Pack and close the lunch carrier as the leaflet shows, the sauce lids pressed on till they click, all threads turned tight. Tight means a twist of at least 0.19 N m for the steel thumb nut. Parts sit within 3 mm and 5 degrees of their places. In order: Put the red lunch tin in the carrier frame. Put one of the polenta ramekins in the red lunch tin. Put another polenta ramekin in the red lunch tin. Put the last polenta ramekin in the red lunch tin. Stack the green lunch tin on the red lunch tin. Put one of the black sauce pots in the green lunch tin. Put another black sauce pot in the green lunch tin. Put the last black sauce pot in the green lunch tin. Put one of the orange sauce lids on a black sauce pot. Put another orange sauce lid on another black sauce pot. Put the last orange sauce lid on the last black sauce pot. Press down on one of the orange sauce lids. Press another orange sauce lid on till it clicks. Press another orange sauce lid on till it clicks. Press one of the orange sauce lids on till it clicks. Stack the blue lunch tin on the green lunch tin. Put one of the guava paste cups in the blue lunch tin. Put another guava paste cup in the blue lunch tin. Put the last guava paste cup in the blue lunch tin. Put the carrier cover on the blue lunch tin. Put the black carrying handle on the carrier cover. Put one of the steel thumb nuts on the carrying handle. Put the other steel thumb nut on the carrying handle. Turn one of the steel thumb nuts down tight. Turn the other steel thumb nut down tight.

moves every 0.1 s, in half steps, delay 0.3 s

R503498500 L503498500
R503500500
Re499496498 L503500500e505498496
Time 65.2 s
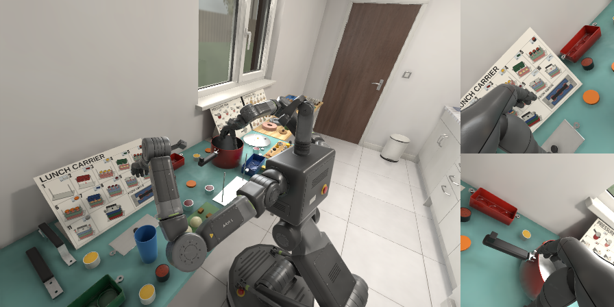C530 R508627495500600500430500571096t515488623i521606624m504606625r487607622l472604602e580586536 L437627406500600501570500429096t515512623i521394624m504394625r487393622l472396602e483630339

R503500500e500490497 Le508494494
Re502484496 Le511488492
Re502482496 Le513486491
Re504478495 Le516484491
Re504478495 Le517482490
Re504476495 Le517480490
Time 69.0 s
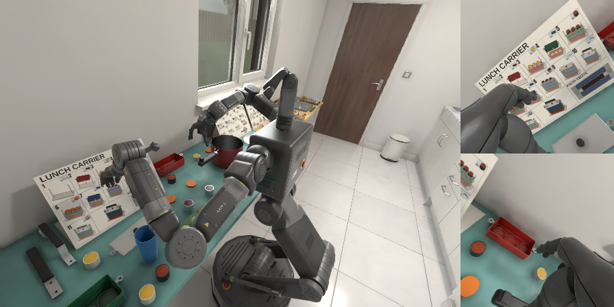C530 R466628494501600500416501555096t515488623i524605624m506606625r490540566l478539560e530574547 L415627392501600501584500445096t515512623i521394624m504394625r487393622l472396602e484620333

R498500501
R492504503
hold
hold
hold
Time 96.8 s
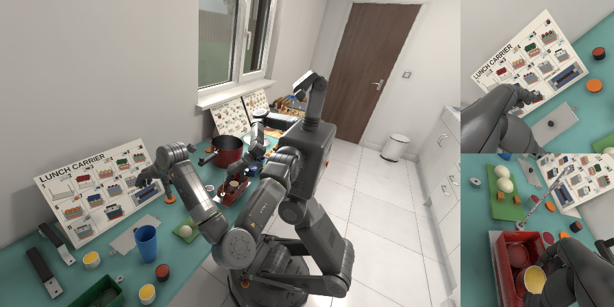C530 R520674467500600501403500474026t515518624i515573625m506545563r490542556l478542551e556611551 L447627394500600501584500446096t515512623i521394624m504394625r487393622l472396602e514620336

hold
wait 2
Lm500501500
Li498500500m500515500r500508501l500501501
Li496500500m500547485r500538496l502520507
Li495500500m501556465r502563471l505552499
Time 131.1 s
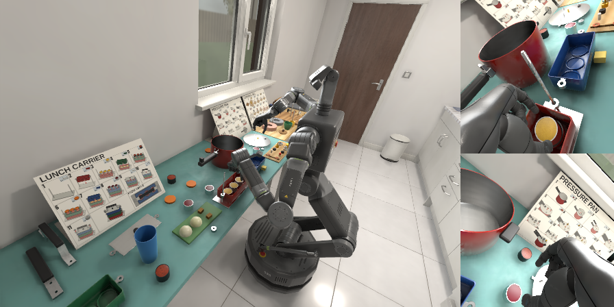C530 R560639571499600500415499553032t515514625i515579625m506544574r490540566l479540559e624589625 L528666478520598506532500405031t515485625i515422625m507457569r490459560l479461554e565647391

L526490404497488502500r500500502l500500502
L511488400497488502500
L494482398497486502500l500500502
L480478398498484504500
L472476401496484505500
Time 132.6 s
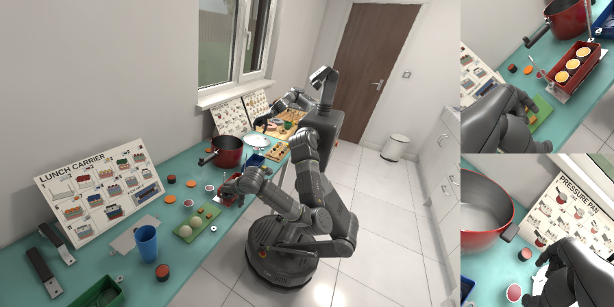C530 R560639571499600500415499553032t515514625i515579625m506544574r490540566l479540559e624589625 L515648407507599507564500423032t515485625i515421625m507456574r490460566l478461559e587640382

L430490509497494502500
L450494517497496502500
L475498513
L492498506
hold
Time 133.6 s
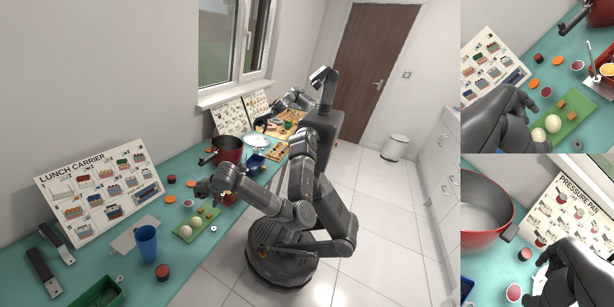C530 R560639571499600500415499553032t515514625i515579625m506544574r490540566l479540559e625589625 L492644403505600504571500430032t515485625i515421625m507456574r490460566l478461559e572632380

B500532500
B499540500
B499548500
B499553500
B500556499
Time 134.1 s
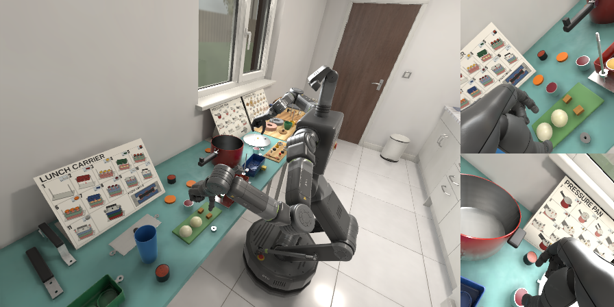C530 R556639564499600500415499553032t515514625i515579625m506544574r490540566l479540559e620589618 L488644396504600504571500429032t515485625i515421625m507456574r490460566l478461559e567632372

B500559499
B499560500
B499559500
B499557500
B500552500
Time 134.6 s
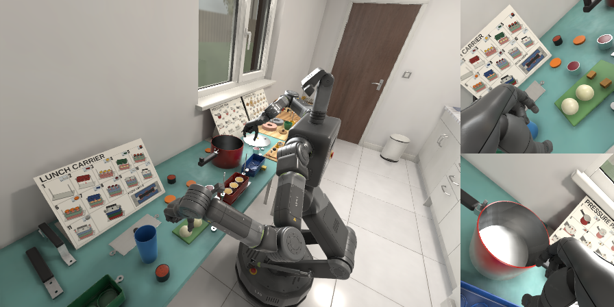C530 R538639536499600500415499553032t515514625i515579625m506544574r490540566l479540559e601589587 L470644368505600504571500429032t515485625i515421625m507456574r490460566l478461559e548632342

B500547500
B500541499
B499533499
B499524500
B500514501
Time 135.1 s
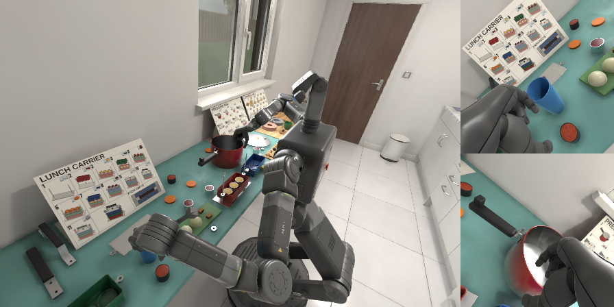C530 R524639513499600500415499553032t515514625i515579625m506544574r490540566l479540559e589589567 L456644345505600505571500429032t515485625i515421625m507456574r490460566l478461559e536632322

hold
hold
hold
hold
hold
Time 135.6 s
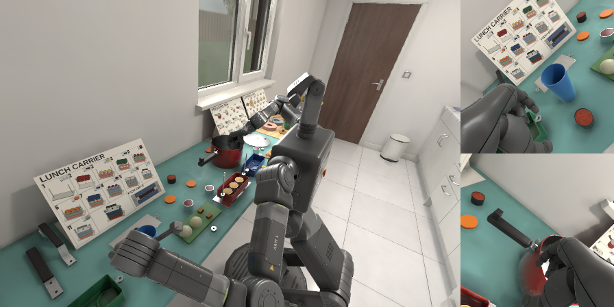C530 R518639503499600500415499553032t515514625i515579625m506544574r490540566l479540559e584589558 L450644336505600504571500429032t515485625i515421625m507456574r490460566l478461559e530632312

hold
hold
hold
hold
hold
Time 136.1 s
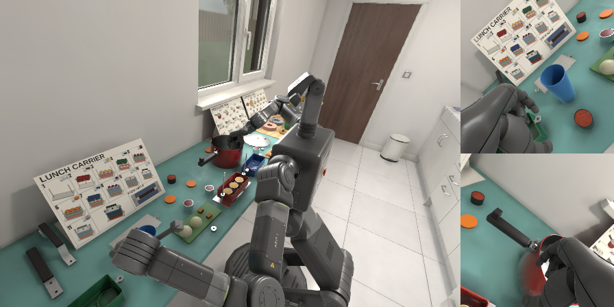C530 R518639503499600500415499553032t515514625i515579625m506544574r490540566l479540559e583589558 L450644336505600505571500429032t515485625i515421625m507456574r490460566l478461559e530632313

hold
Lt500501500i501498500m500501501
Lt500507501i502491502m499499514
Lt500517501i505485502m498488535
Lt500523499i506478499m499458547
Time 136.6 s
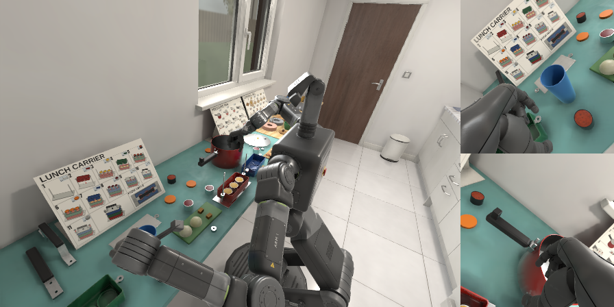C530 R518639504499600500415499553032t515514625i515579625m506544574r490540566l479540559e583589558 L450644336505600504571500429032t515485625i515421625m507456574r490460566l478461559e530632313

Lt500520497i506484498m500446536
Li505488497m502450517
Lm501472503
Lm501487500
hold
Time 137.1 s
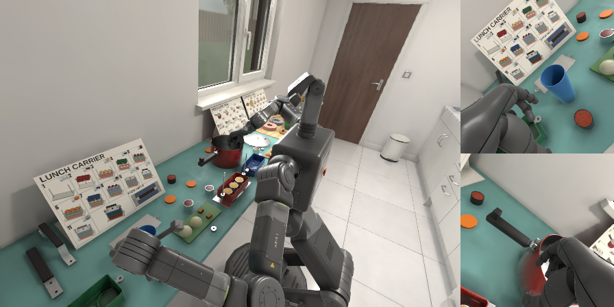C530 R518639504499600500415499553032t515514625i515579625m506544574r490540566l479540559e583589558 L450644336505600504571500429089t515509624i522397625m505414624r490460566l478461559e530632313

hold
L484504495500498500500i500497499
L467514485498496501500
L444524474498494501500
L431530467497490502500
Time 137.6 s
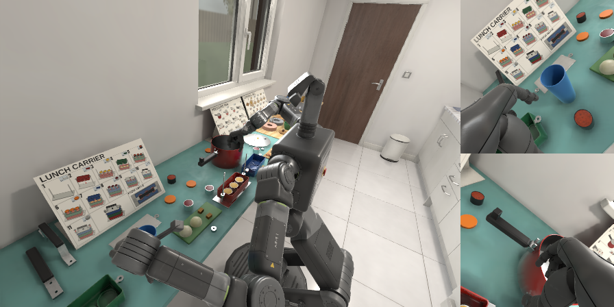C530 R518639504499600500415499553032t515514625i515579625m506544574r490540566l479540559e583589558 L450644336505600504571500429096t515512623i524397625m506394625r490460566l478461559e530632313

L424534464495488504500
L424536464496486505500
L427536465496486505500
L428538466495486504500
L433538470495488504500
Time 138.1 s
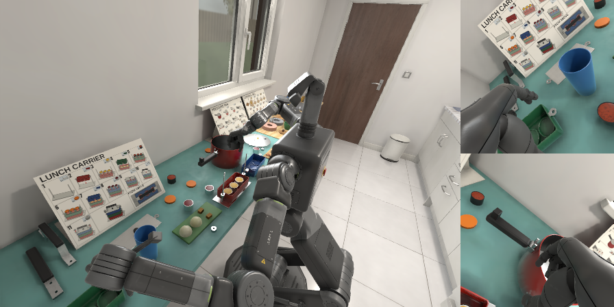C530 R518639504499600500415499553032t515514625i515579625m506544574r490540566l479540559e583589558 L436651328503600503575499434096t515512623i524395624m506394625r490460566l478461559e522628313

L440538472498490504500e457466509
L457534479498494504500
L472528486497496502500
L486516495
hold
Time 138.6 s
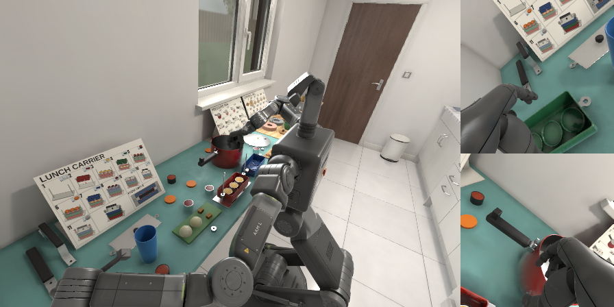C530 R518639504499600500415499553032t515514625i515579625m506544574r490540566l479540559e583589558 L416663319501600501583500444096t515512623i524395624m506394625r490460566l478461559e509619316

L501498502
hold
hold
hold
hold
hold
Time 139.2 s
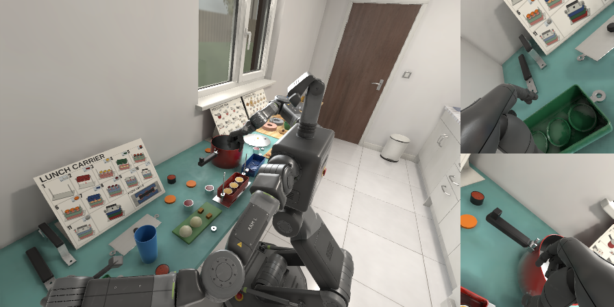C530 R518639504499600500415499553032t515514625i515579625m506544574r490540566l479540559e583589558 L413666317500600500583500444096t515512623i524395624m506394625r490460566l478461559e507618316

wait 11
L501510502501498502500
L501524502
L503534500
L501534502
L502530503
L502522503
L501510502
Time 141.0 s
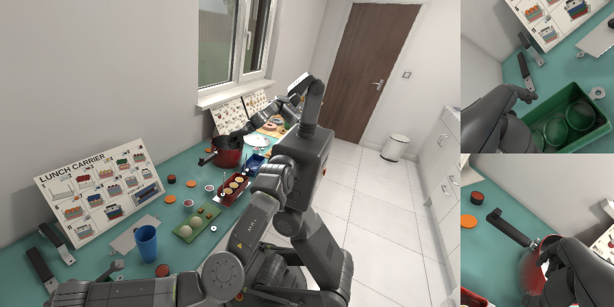C530 R518639504499600500415499553032t515514625i515579625m506544574r490540566l479540559e583589558 L413672317500600500584500445096t515512623i524395624m506394625r490460566l478461559e507621317

hold
L501498502
hold
hold
hold
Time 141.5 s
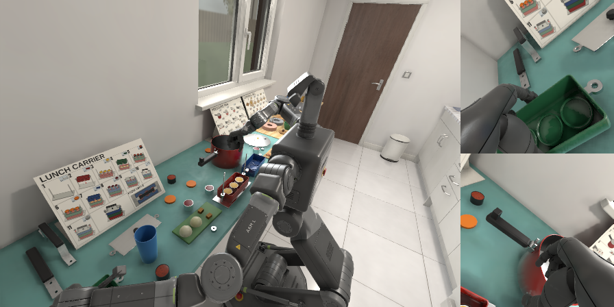C530 R518639504499600500415499553032t515514625i515579625m506544574r490540566l479540559e583589558 L413676317499600500584501445096t515512623i524394624m506394625r490460566l478461559e507622318

hold
L503496500
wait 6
Lt500489502i500501500m500505500
hold
Lt500490501m500505500
Lt500498500m500505500
Lm500505500
Lm500505500
Lm500505500
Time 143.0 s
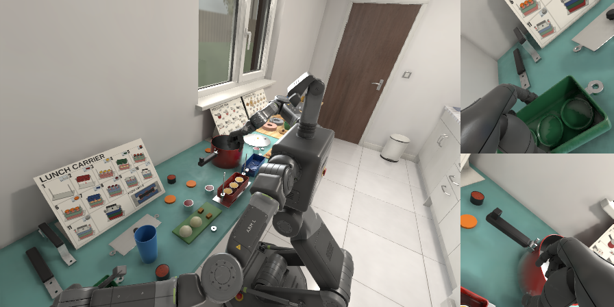C530 R518639504499600500415499553032t515514625i515579625m506544574r490540566l479540559e583589558 L414676317499600500584501445093t515506624i524396625m506398625r490460566l478461559e507623318

Lm500501500
Lt500482502i500506502m500506500r500500499l501500499
Lt501464500i499514503m500514499r500500497l501499498
Lt503449496i499522504m500522498l501499497
Lm499523498r500500497
Lt503452494i499521503m499525497r500500497l500500498
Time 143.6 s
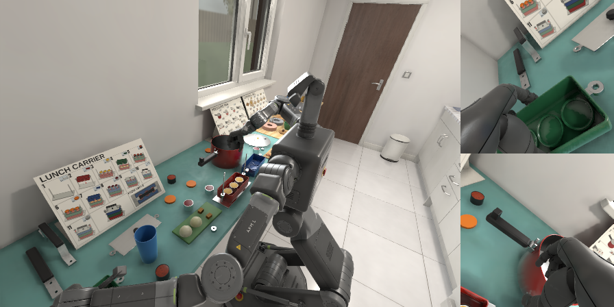C530 R518639504499600500415499553032t515514625i515579625m506544574r490540566l479540559e583589558 L414676317499600500584501445089t515505624i524398626m506404625r490460565l479461559e507623318

Lr500500497l500500498
L501492502r500500497l500500498
L501482504
L501468504t502453494r500499497l500499498
L502454503
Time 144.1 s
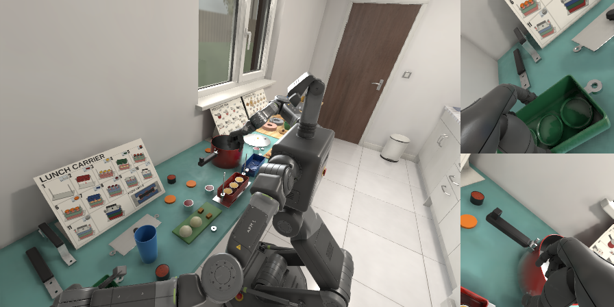C530 R518639504499600500415499553032t515514625i515579625m506544574r490540566l479540559e583589558 L414676317499600501584501445085t515502624i523400626m506403625r490460561l479460555e507623318

L502440506
L503426510500498500500r499499498l500499498
L506414518e503476490
L510408530e504480492
L513406545t501453494r500498499e502482493
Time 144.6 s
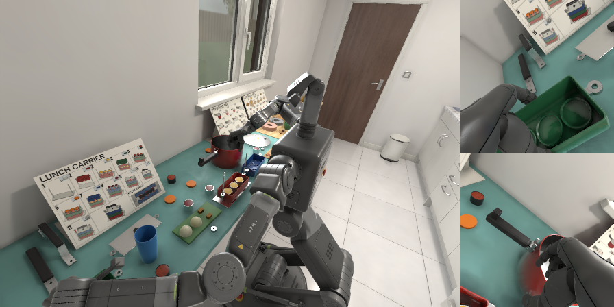C530 R518639504499600500415499553032t515514625i515579625m506544574r490540566l479540559e583589558 L414663318499600500584501446085t515502624i523400626m506403625r490459557l478459552e508619316

L517412560e502490496
L521424572499498498500
L523434582
L526444590
L526454593
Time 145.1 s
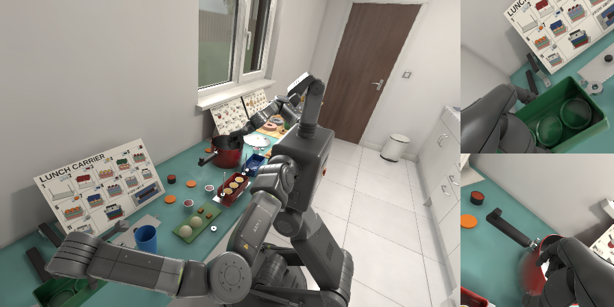C530 R518639504499600500415499553032t515514625i515579625m506544574r490540566l479540559e583589558 L417643329499600500584501446085t514502624i523400626m506403625r490457556l478458551e510616314

L526464593502498499500
L525472588
L522482573
L517498557
L510506537
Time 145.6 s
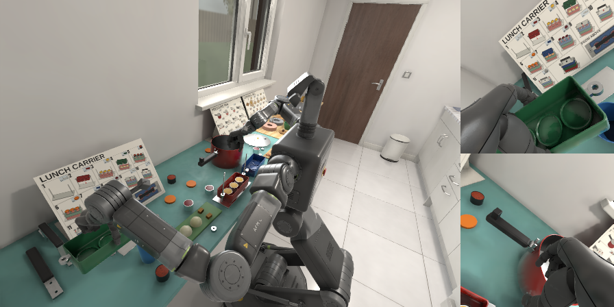C530 R518639504499600500415499553032t515514625i515579625m506544574r490540566l479540559e583589558 L423631352500600500585500448085t514502624i523400626m506403625r490457556l478458551e509615315

L505504516
L504498505
hold
hold
B500498500
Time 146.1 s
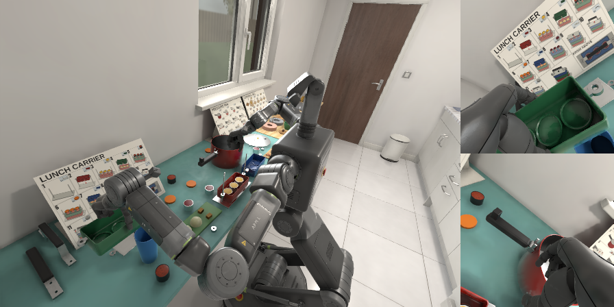C530 R518639504499600500415499553032t515514625i515579625m506544574r490540566l479540559e583589558 L426631363501600500585499448085t514502624i523400626m506403625r490457556l478458551e508613315

B500493500
B500484500
B500475500
B500466499
Lt503453495i499519503 B500458499
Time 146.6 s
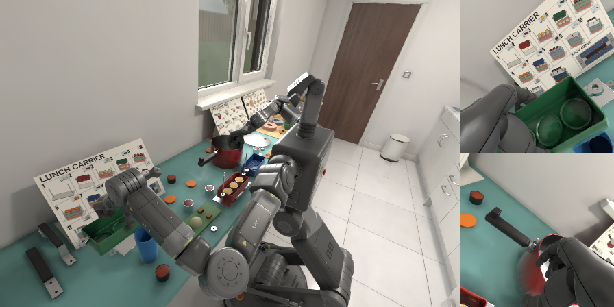C530 R519639505499600500415499553032t515514625i515579625m506544574r490540566l479540559e584589559 L427632364501600500585500448085t514502624i523401626m506403625r490457556l478458551e508613316

B499452499
L500498500 B499446499
B500441499
B500436499
B499434499
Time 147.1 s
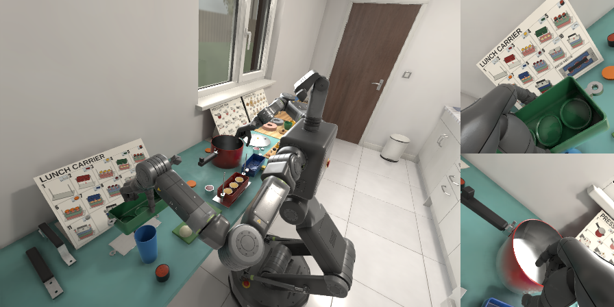C530 R533639527499600500416499554032t515514625i515579625m506544574r490540566l479540559e599589580 L440631386501600500585500447085t514502624i523400626m506403625r490457556l478458551e522613337

B499431499
B500430499
B500432499
B500433499
B500435499
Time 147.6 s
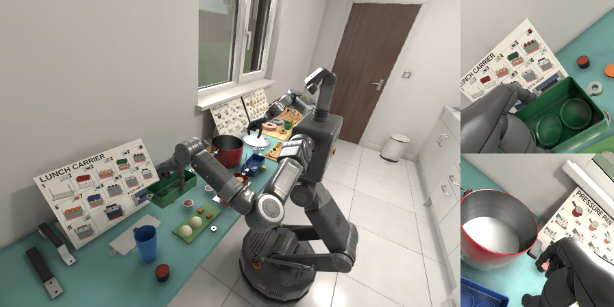C530 R554639558499600500416499554032t515514625i515579625m506544574r490540566l479540559e619589611 L460631417501600500585500447085t514502624i523400626m506403625r490457556l478458551e541613369

B499438499
B499444499
B500450500
B500457500
B500464499
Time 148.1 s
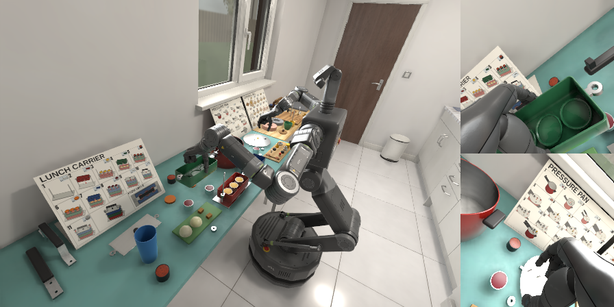C530 R571639584499600500416499554032t515514625i515579625m506544574r490540566l479540559e634589635 L477631444501600500585499447085t514502624i523400626m506403625r490457556l478458551e557613393

B500472499
B500480500
B500489500
hold
hold
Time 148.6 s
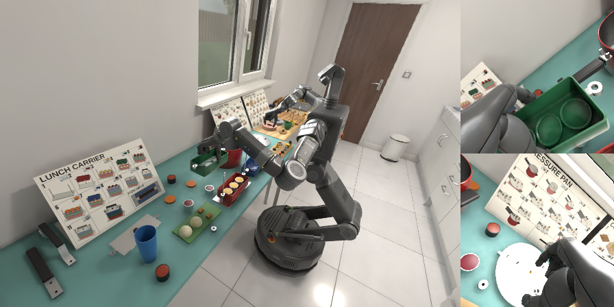C530 R583639603499600500416499554032t515514625i515579625m506544574r490540566l479540559e648589655 L489631463501600500584499446085t514502624i523400626m506403625r490457556l478458551e570613413

hold
Lt504453495i498519503m500527498
hold
hold
hold
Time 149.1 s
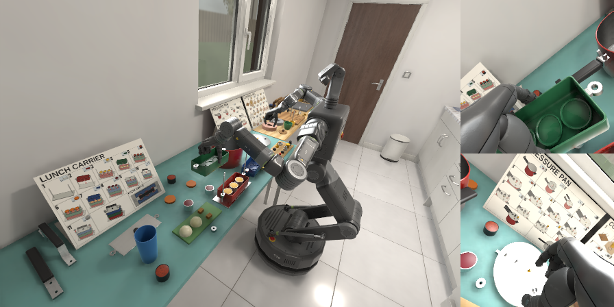C530 R583639602499600500416499554032t515514625i515579625m506544574r490540566l479540559e648589656 L489632462501600500584500446085t514501624i523400626m506403625r490457556l478458551e570613414

hold
hold
hold
L518484504t502454495i500519503
L535470507
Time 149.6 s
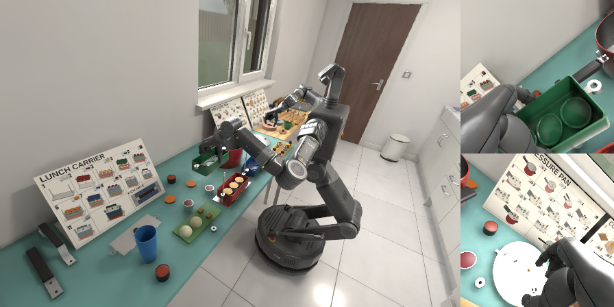C530 R583639603499600500416499554032t515514625i515579625m506544574r490540566l479540559e649589656 L489631463501600500584500446085t516501624i522400626m506403626r490457556l478458551e570613414

L556454511
L569444513
L577440513t501454495m500527497
L578442512500498500500
L579450513
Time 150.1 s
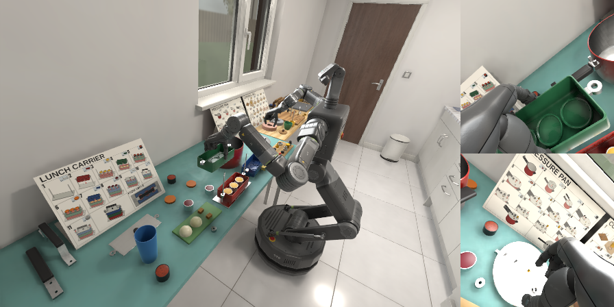C530 R583639603499600500416499554032t515514625i515579625m506544574r490540566l479540559e649589656 L497625464500600500584500446085t516501624i523400626m506403626r490457556l478458551e571616414

L579470513
L560516511
L535560507e540550498
L514578505
L505576504
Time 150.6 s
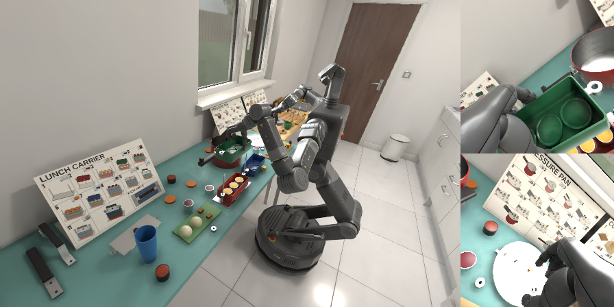C530 R583639603499600500416499554032t515514625i515579625m506544574r490540566l479540559e649589656 L519616467499600500585501447085t515501624i523400626m506403626r490457556l478458551e575623414

L502562503500500500500
L501544502
L501522502
hold
hold
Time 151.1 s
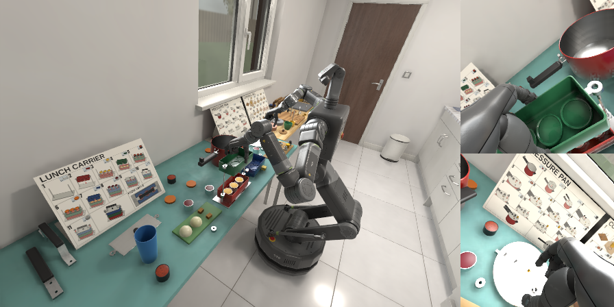C530 R583639603499600500416499554032t515514625i515579625m506544574r490540566l479540559e648589656 L520633468500600500585500447085t515501624i523400626m506403626r490457556l478458551e584633414

hold
L501498502501498502500
L501502502503496500500
L501504502
L501506502
L501510502
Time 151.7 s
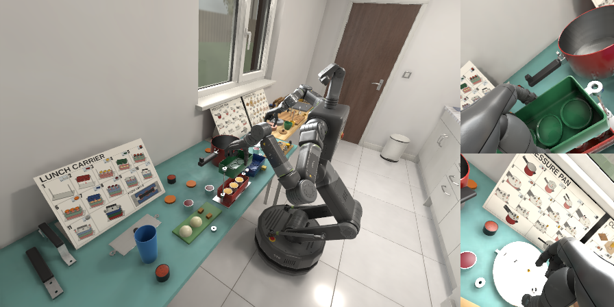C530 R583639603499600500416499554032t515514625i515579625m506544574r490540566l479540559e648589656 L520636468500600501586501449085t515501624i523400626m506403626r490457556l478458551e587636415

L501512502
L501514502
L501516502
L501522502
L500532503
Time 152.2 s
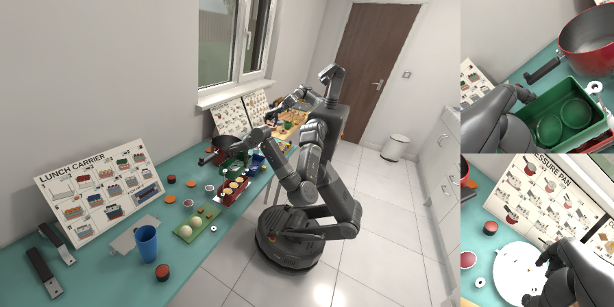C530 R583639603499600500416499554032t515514625i515579625m506544574r490540566l479540559e648589656 L520639468500600501586501449085t515501624i523400626m506403626r490457556l478458551e589638415

L500550503
L501562502
L501556502
L501544502
L501530502
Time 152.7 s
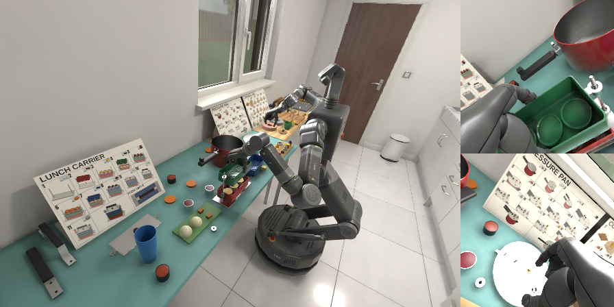C530 R583639603499600500416499554032t515514625i515579625m506544574r490540566l479540559e648589656 L520649468500600501586501449085t515501624i523400626m506403626r490457556l478458551e593641416

L501520502
L500510503
L500506503
L501504502
L501504502
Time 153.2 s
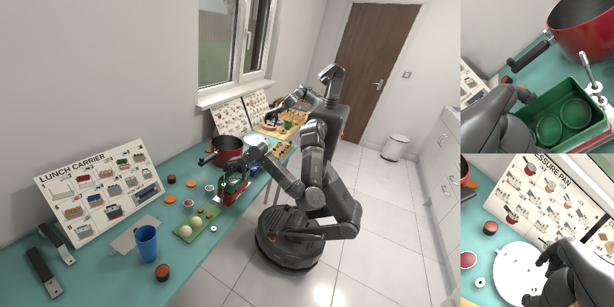C530 R583639603499600500416499554032t515514625i515579625m506544574r490540566l479540559e648589656 L520659468500600501586501449085t515501624i524400626m506403626r490457556l478458551e599646418

L502502503
hold
hold
hold
hold
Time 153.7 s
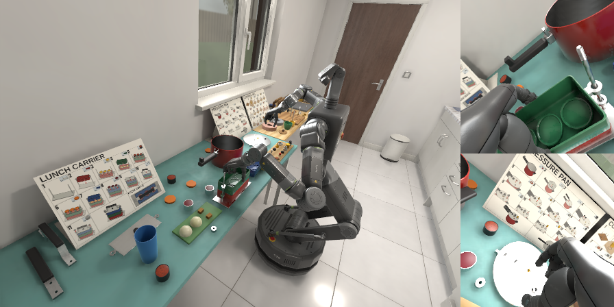C530 R583639603499600500416499554032t515514625i515579625m506544574r490540566l479540559e648589656 L520661468500600502586501449085t515501624i523400626m506403626r490457556l478458551e600647419

hold
L498498501
Li499517503
L500498503
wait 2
Lt503454495
Le498516514
Le495530526
L500500503t502465498i499514502m500521498e493532528
Lt500488501i500505501m500507500e495520516
Lt500501500i500499500m500499500
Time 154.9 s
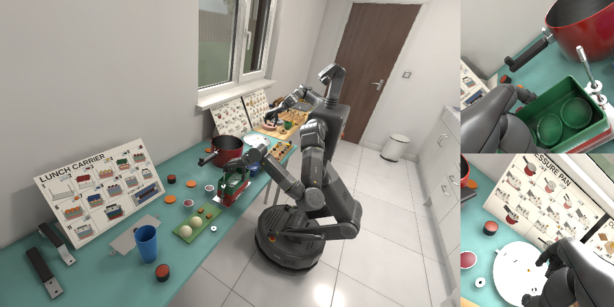C530 R583639603499600500416499554032t515514625i515579625m506544574r490540566l479540559e648589656 L520661468500600502586501449085t515501624i523399626m506403626r490457556l478458551e600648420

Lt500501500i500498500m500499500
Lt500501500i500498499m500498500
Lt500501500m500498500
L501496502t500505500m500494500r500501501l500501501
L500486500t501507499i500498499r500501502l500500503
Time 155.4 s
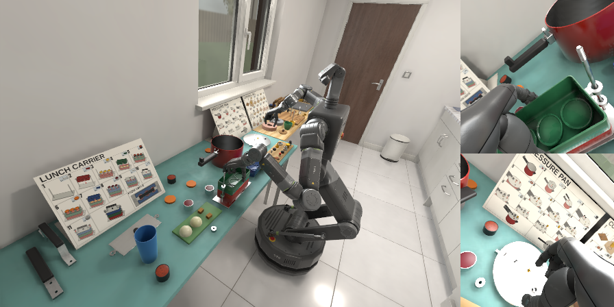C530 R583639603499600500416499554032t515514625i515579625m506544574r490540566l479540559e648589656 L520661468500600502586501449091t515505624i524397625m506401626r490457556l478458551e599653424

L498474501500500500500t501507498i500496499m500495500r500502506l500501503
L498462501t501503499i500494498r500501504l501502506
L495454504500498500500i500495498m500499499r500502507
L481448504500492500500r500501505l500500503
L459448505502488499500l500500502
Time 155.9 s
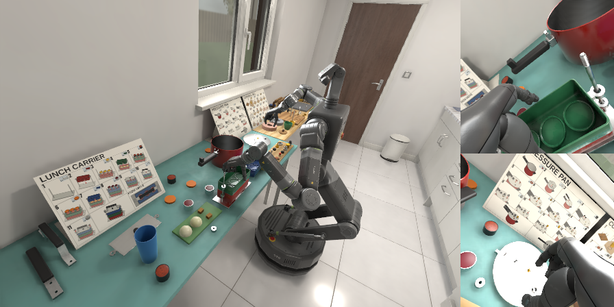C530 R583639603499600500416499554032t515514625i515579625m506544574r490540566l479540559e648589656 L520657468500600502586501449096t515513623i523398625m506395626r490459559l478459554e598652423

L430462509503484498500r500500502l500500502
L405482513505478496500t500499500
L393500514506474498500e428464511
L393510514507474500500
L408516513506476501500
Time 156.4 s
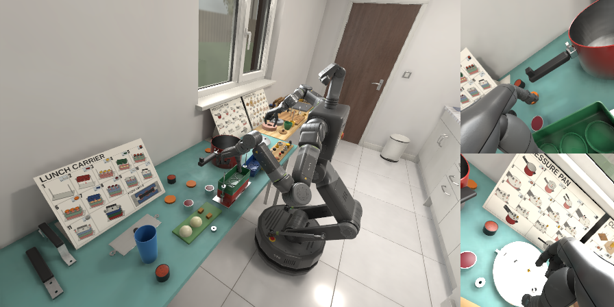C530 R583639603499600500416499554032t515514625i515579625m506544574r490540566l479540559e648589656 L506646469501600504592500460096t515513623i523398626m506394625r490460566l478461559e580641420

L423518510506478501500
L421520511506476501500
L412524512507472500500
L402528512507470500500
L395532513508470501500
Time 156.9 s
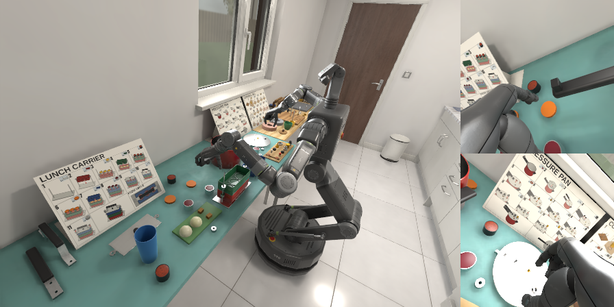C530 R583639603499600500416499554032t515514625i515579625m506544574r490540566l479540559e648589656 L484650472502600509598500479096t515512623i523398626m506394625r490460566l478461560e569634423

L402530515507472502500
L412528515505474504500
L412530515505476504500
L409534515505478504500
L415536516505480504500
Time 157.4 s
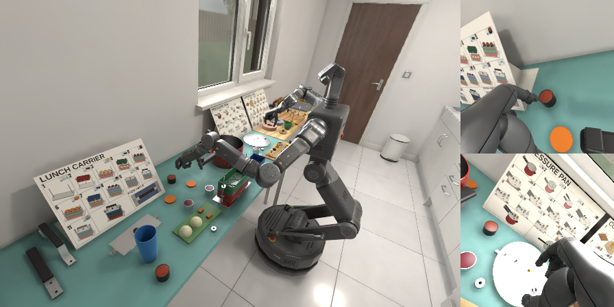C530 R583639603499600500416499554032t515514625i515579625m506544574r490540566l479540559e649589656 L458658475500599516600500505096t515512623i523398626m506394625r490460566l478461560e553632435

L428536513504484502500
L451532511501490502500
L472524509500494503500
L489512506
hold
